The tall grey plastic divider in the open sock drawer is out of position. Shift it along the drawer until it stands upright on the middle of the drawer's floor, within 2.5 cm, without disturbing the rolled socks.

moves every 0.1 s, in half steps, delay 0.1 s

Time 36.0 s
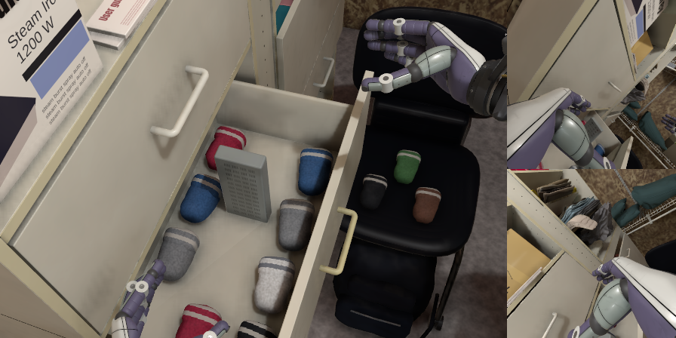C556 R534627380402516512514511598093t515490622i521603619m504605623r487605619l472601598e635671367 L472660313568517571572505430093t515510622i521397619m504395623r487394619l472399598e463716208

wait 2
R496502499
R489508501499500499500e492500503
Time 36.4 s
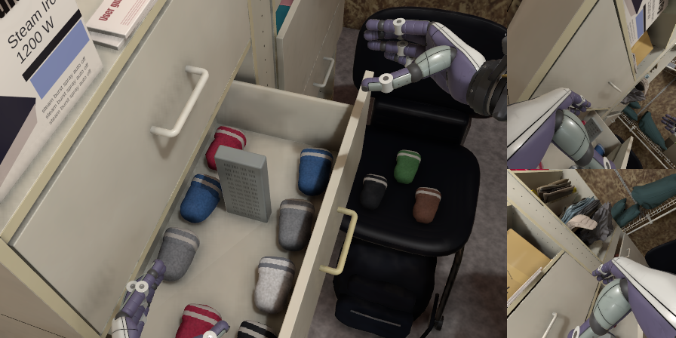C556 R534627380402516512514511598093t515490622i521603619m504605623r487605619l472601598e635671367 L472660313568517571572505430093t515510622i521397619m504395623r487394619l472399598e463716208

R480514504496498496500e490494505
R473520503494498495500e485496508
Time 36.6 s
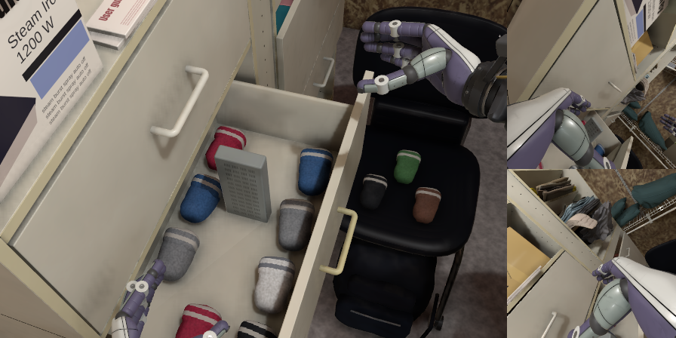C556 R532628380402517512514512598093t515490622i521603619m504605623r487605619l472601598e634671367 L472660313568517571572505430093t515510622i521397619m504395623r487394619l472399598e463716208

R466528502495498493500e478498510 L501498499
R459534501494498492500e474496512
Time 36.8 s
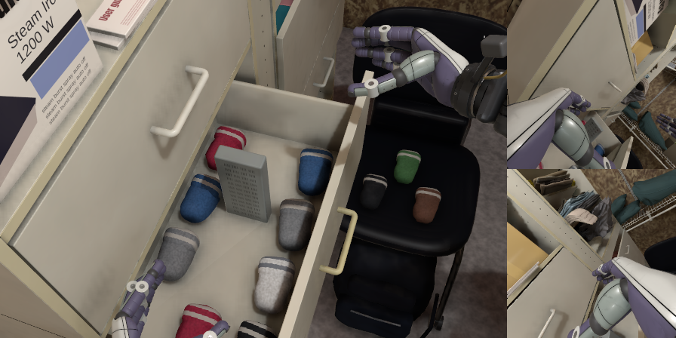C556 R530630381402519511513514598093t515490622i521603619m504605623r487605619l472601598e633671368 L472660313568517571572505430093t515510622i521397619m504395623r487394619l472399598e463716208

R453538501494498489500e470492513
R449542500495498488500e467488513
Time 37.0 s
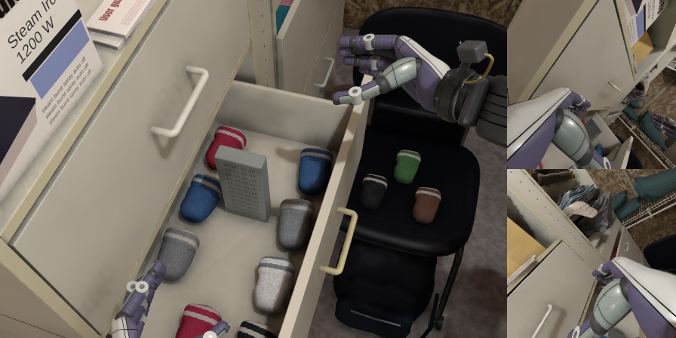C556 R525634381403522510513515598093t515490622i521603619m504605623r487605619l472601598e630670369 L472660313568517571572505430093t515510622i521397619m504395623r487394619l472399598e463716208

R448548499495498488500e465488512
R445552496495498485500e464484514
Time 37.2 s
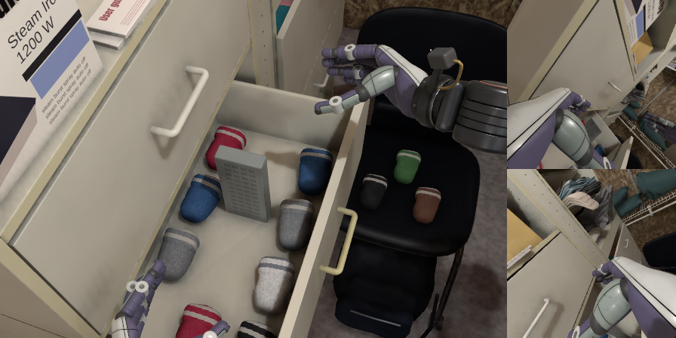C556 R518640381404528508513517598093t515490622i521603619m504605623r487605619l472601598e626669371 L472660313568517571572505430093t515510622i521397619m504395623r487394619l472399598e463716208

R445556496497500482500e461478514
R447558493500500482500e458476511
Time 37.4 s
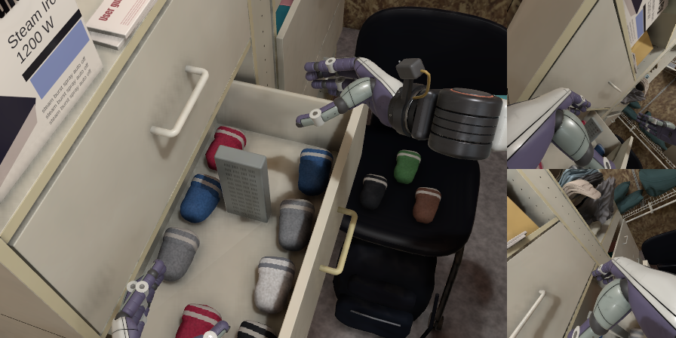C556 R512646381406534507513518597093t515490622i521603619m504605623r487605619l472601598e622668372 L472660313568517571572505430093t515510622i521397619m504395623r487394619l472399598e463716208

R451560494502502480500e461472511
R457560497504502480500e461468508
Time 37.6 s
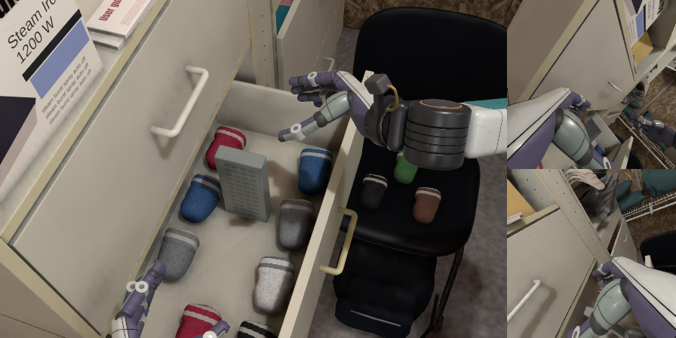C556 R506653380409541507515517597093t515490622i521603619m504605623r487605619l472601598e618665374 L472660313568517571572505430093t515510622i521397619m504395623r487394619l472399598e463716208

R460558500507502480500e464472508
R469556502509502478500e463472505
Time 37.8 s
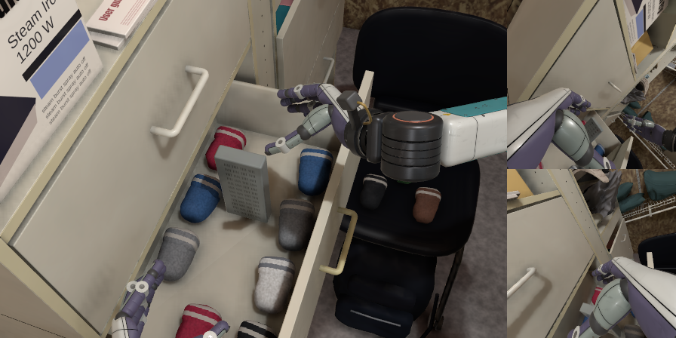C556 R503659380411546508517515598093t515490622i521603619m504605623r487605619l472601598e614662375 L472660313568517571572505430093t515510622i521397619m504395623r487394619l472399598e463716208

R476554506509504478500e468466503
R482548508510506480500e473462503
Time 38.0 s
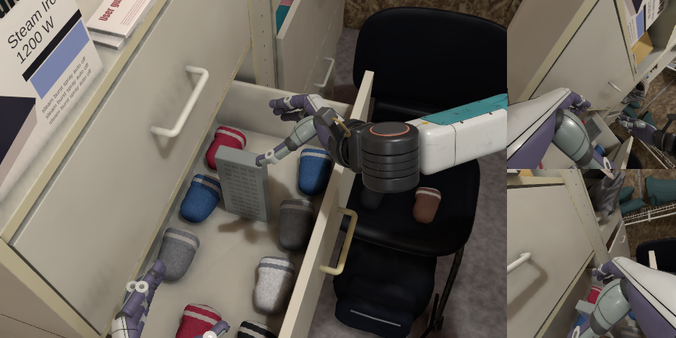C556 R498667381417554511519509598093t515490622i521603619m504605623r487605619l472601598e610659376 L472660313568517571572505430093t515510622i521397619m504395623r487394619l472399598e463717208

R488542511512506484500e473466500
R494538513512504484500e479476500
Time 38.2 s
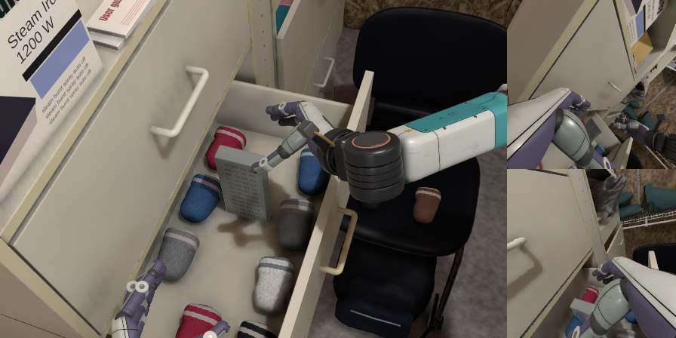C556 R497672382421559515522504598093t515490622i521603619m504605623r487605619l472601598e606655376 L472660313568517571572505430093t515510622i521397619m504395623r487394619l472399598e463716208

R497532516510504485500e482478500
R498524514508504488500e484476500
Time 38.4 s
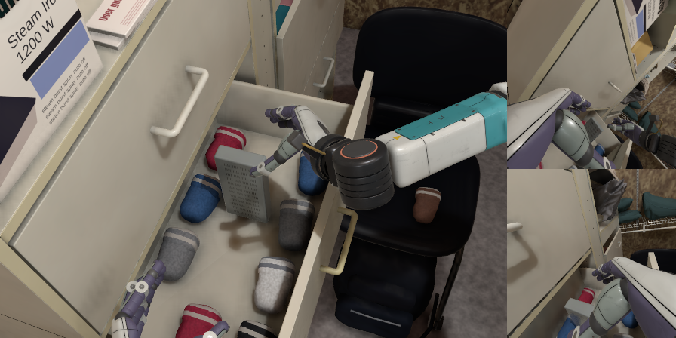C556 R496677384425563519523498597093t515490622i521603619m504605623r487605619l472601598e604652376 L472660313568517571572505430093t515510622i521397619m504395623r487394619l472399598e464716208

R502516513508504491500e487478497
R503512508507502493500e491484498
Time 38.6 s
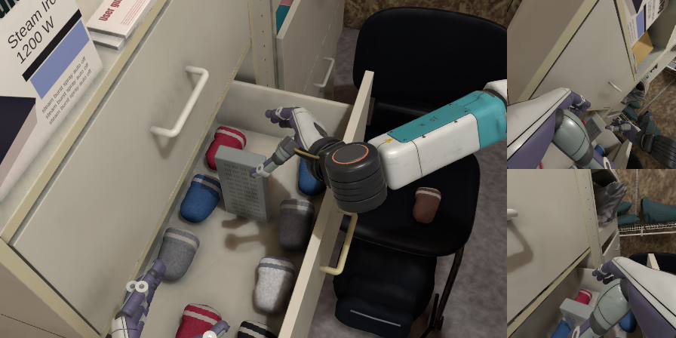C556 R496679386428566522525494597093t515490622i521603619m504605623r487605619l472601598e602649376 L472660313568517571572505430093t515510622i521397619m504395623r487394619l472399598e463717208

R502508504504502496500e497490500
R500502503
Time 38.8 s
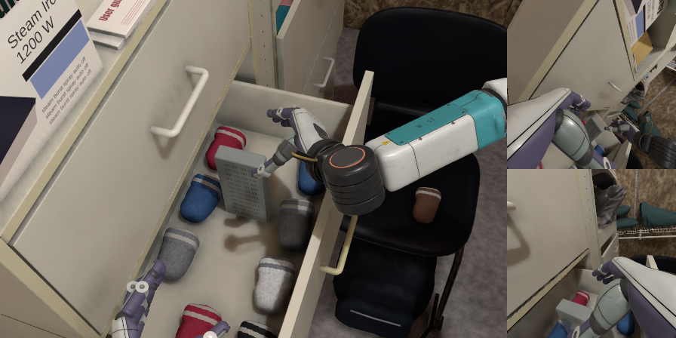C556 R497680387430567524525491596093t515490622i521603619m504605623r487605619l472601598e602647375 L472660313568517571572505430093t515510622i521397619m504395623r487394619l472399598e463716208

hold
hold
R493508502i500499500m500499500
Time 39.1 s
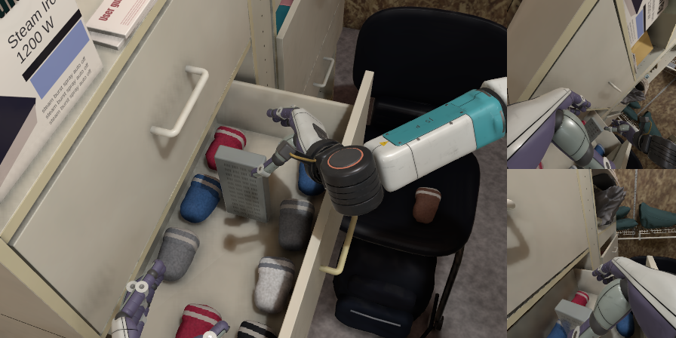C556 R497680387430567525526491596093t515490622i521603619m504605623r487605619l472601598e601647375 L472660313568517571572505430093t515510622i521397619m504395623r487394619l472399598e463716208

R483518504500500497500t500504500i500496501m500496500r500496500l500497502
R474532509498500496500t500508500i500494502m500493500r500492500l500495503
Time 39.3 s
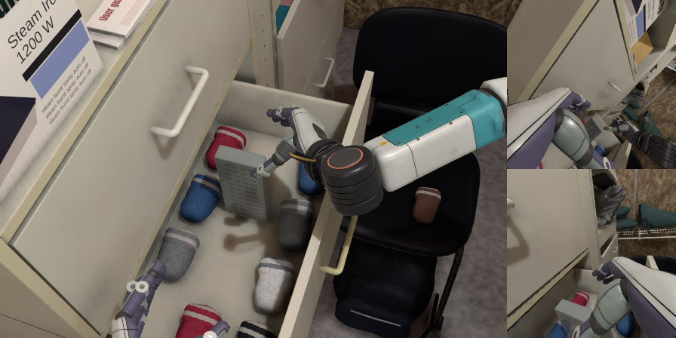C556 R496681387430567525526491596093t515490622i521603619m504605623r487605619l472601598e601647375 L472660313568517571572505430093t515510622i521397619m504395623r487394619l472399598e463716208

R467540511497498495500t500510500i500492503m500490500r500490500l500493504
R465544512498498493500t500511500i500493502m500489500r500490500l501492504
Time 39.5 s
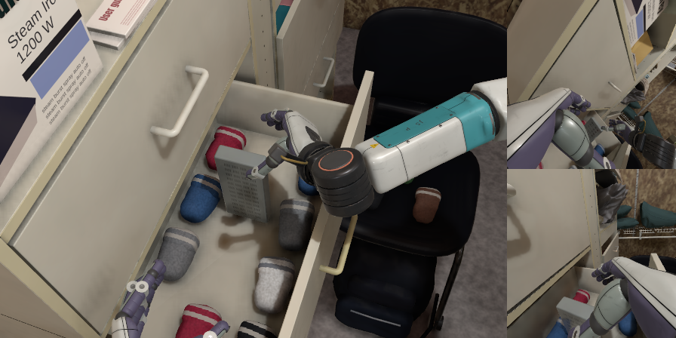C556 R493685388431568524525491596091t515494622i521600620m504601623r488601620l472599600e597649376 L472660313568517571572505430093t515510622i521397619m504395623r487394619l472399598e463716208

R468544509498500493500t500504500i500498501m500495500r500496500l501496502
R474542509498500496500t500504500i500497501m500495500r500496500l500496502e467514498
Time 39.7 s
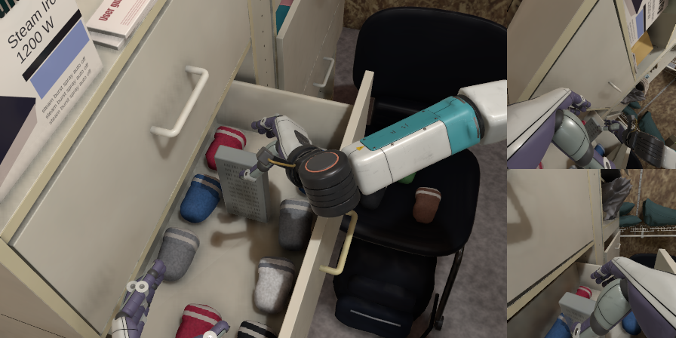C556 R490690390433570523524491597079t515501622i521595622m504594623r488595620l472594602e594651376 L472660313568517571572505430093t515510622i521397619m504395623r487394619l472399598e463716208

R481536507498500496500t500503500i500495501m500495500r500496500l500496502e477510499
R487524502e483508498
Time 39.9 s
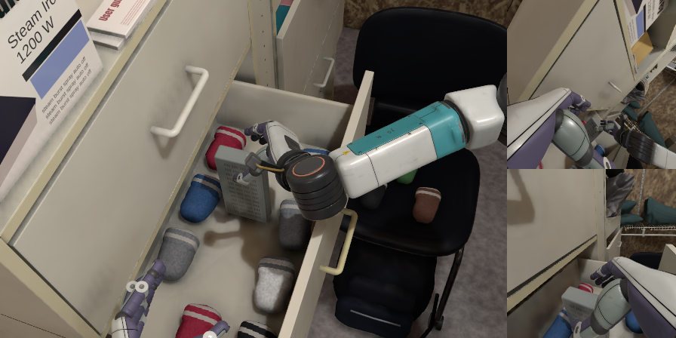C556 R486695391434572523524492597075t515503622i521594622m504592623r488593620l472592603e590652376 L472660313568517571572505430093t515510622i521397619m504395623r487394619l472399598e463716208

R493514502t500503500i500495501m500495500r500496500l500496501e489502498
R497506500t500503500i500495500m500495500r500496500l500496501e496502499
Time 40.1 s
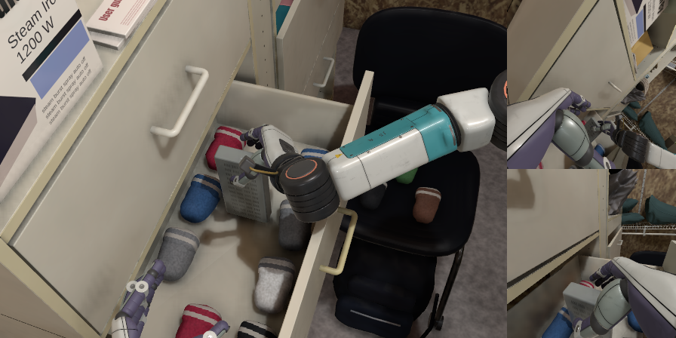C556 R485697391435573522524492597070t515505622i521591623m504589623r488590620l472589604e588653376 L472660313568517571572505430093t515510622i521397619m504395623r487394619l472399598e463716208

Rt500503500i500495500m500495500r500496500
Rt500503500i500496500m500495500r500496500l501500500
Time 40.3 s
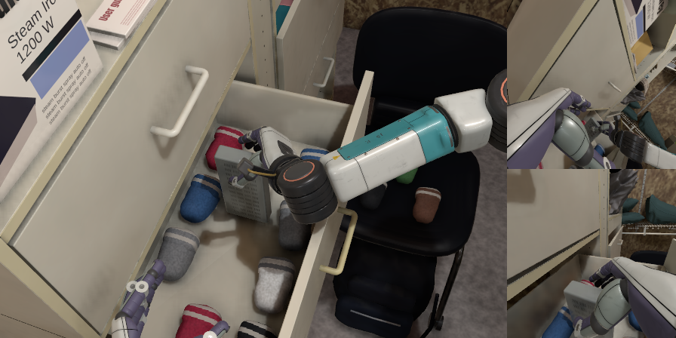C556 R484698391435573522524492597064t515507622i521587623m504585623r488587620l472586605e587653375 L472660313568517571572505430093t515510622i521397619m504395623r487394619l472399598e464716208

Rt500503500i500495500m500495500r500496500l500501500
Rt500504500i500495500m500495500r500496500
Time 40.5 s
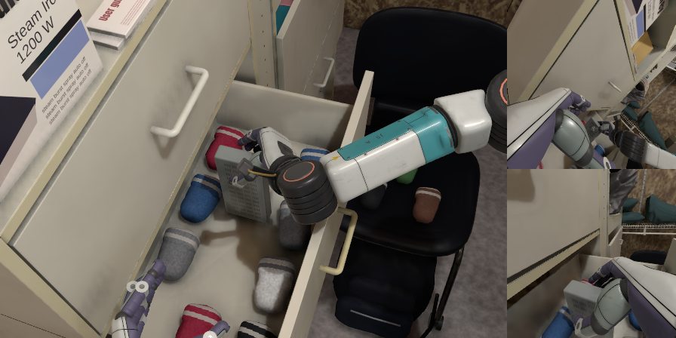C556 R484699391435573522524492597059t515509622i521584623m504582623r488585620l472585605e587654375 L472660313568517571572505430093t515510622i521397619m504395623r487394619l472399598e464716208

Rt500504500i500495500m500495500r500496500l500499501
Rt500504500i500495500m500495500r500495500l500496501
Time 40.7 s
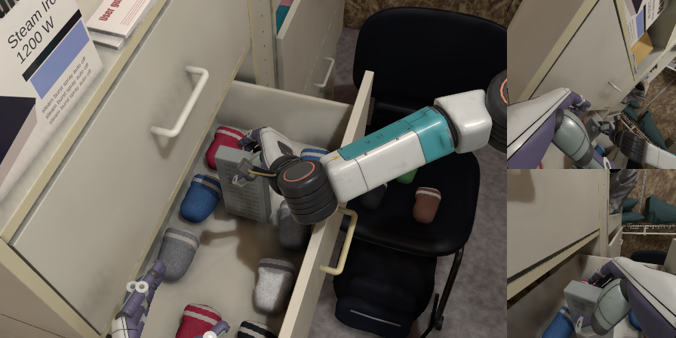C556 R484698391435573522524492597054t515511622i521580623m504579623r488582620l472586605e587654375 L472660313568517571572505430093t515510622i521397619m504395623r487394619l472399598e464716208

Rt500504500i500495500m500495500r500495500l500496501
Rt500504500i500495500m500495500r500495500l500496501
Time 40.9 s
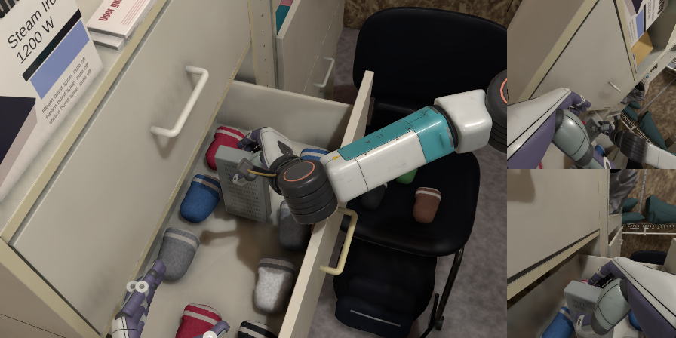C556 R484698391435573522524492597048t515513622i521578623m504576623r488580620l472584606e587654375 L472660313568517571572505430093t515510622i521397619m504395623r487394619l472399598e464716208

Rt500503500i500495500m500495500r500494500
R501500499t500503500i500495500m500495500r500494500l500497501
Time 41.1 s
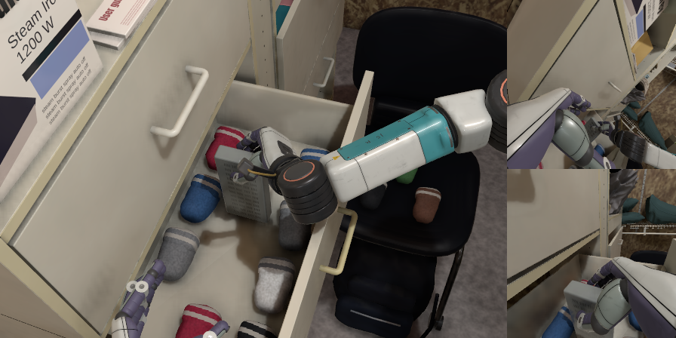C556 R484698392435573522524492597043t515516622i521574623m504573623r488576620l472582606e587654375 L472660313568517571572505430093t515510622i521397619m504395623r487394619l472399598e464716208

Rt500503500i500495500m500495500r500494500l500496501
Rt500505500i500495500m500495500r500494500l500495501
